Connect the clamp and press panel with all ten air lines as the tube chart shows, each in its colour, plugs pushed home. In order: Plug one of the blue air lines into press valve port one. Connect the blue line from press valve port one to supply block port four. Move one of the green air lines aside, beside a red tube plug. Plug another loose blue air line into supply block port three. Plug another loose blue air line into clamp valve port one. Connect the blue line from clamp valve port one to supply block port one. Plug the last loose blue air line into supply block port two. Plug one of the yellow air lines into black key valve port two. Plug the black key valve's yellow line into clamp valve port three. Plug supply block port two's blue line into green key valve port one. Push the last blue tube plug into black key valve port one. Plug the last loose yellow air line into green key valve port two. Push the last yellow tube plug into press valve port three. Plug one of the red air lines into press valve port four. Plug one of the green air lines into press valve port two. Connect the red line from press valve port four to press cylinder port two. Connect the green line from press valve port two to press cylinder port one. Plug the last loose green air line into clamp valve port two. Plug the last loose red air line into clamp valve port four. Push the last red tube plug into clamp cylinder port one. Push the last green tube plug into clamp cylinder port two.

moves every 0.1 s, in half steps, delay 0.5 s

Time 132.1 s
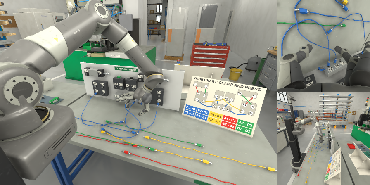C527 R491627439456588516417453530074t500450676i530625657m500548678r470624657e456495407

R461514495484560481500t500509491m500490496
R463514496481560481500m500489499
R463514496479560485500m500488500e403500513
R462516498478558486500t500502501m500495500
R461520499477554488500t500505502m500495500
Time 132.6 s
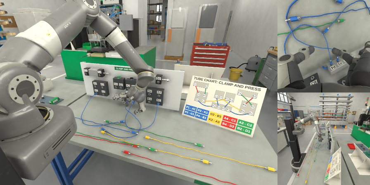C527 R484626439470593521425463555050t500461664i530625657m500534662r470624657e445487407

R461520499477552491500t500510501m500496500
R463524499484538495500t500504499i500499501m500495498r500499501
R467530496492518498500t500501500i500500501m500499500r500501500
R479524496497506501500t500504500
Rm500500501
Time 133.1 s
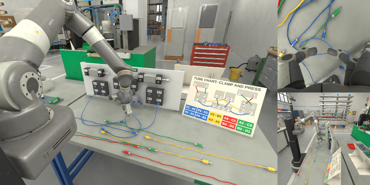C527 R474630437495599513466486593029t500469657i530625657m500521660r470624657e420484410

Rt500505500
R500500500t500507496i500499501m500488494r500498501
Rt500501500i500500499m500500501r500499500
Rt500501500i500501499m500503501r500503497
Ri500503497r500503497
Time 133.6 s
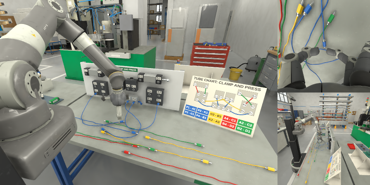C527 R466636437499600503488497599018t500476658i530625657m500518660r470625657e407491412

Rt500500501r500503497
Rr500503497
Rr500503497
Rr500503497
R493516503500494500500
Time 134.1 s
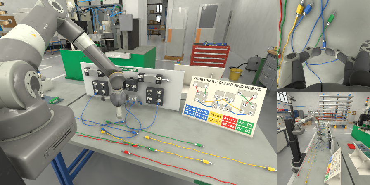C527 R466636437499600503488497599012t500481657i530621660m500516660r470620661e408491412

R483536504500484500500r500504497
R483550504500482500500r500505496
R492554502501484498500r500505495
R496548500501490498500r500505496
R498536499r500505496
R500520500r500505496
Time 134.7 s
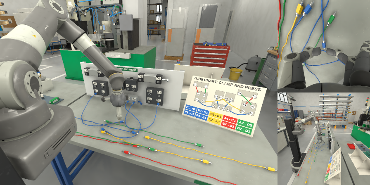C527 R465639437499600503485497599014t500480658i530622659m500517660r470616664e408492413

R500508500r500504496
R500502500
Rr500502498
Rr500504496
hold
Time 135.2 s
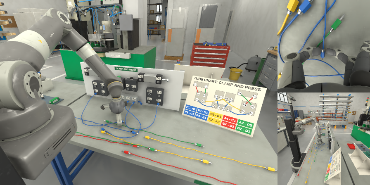C527 R463651437500600503475497597014t500480658i530622659m500517660r470622659e409501417

hold
Rt500505500i500502498m500495500r500503497
hold
Rt500505500m500495500
Rt500504500m500495500
Rt500501500m500495500
Rt500502498i500502498m500495497r500502498
Rt500505496i500499500m500492494r500499500
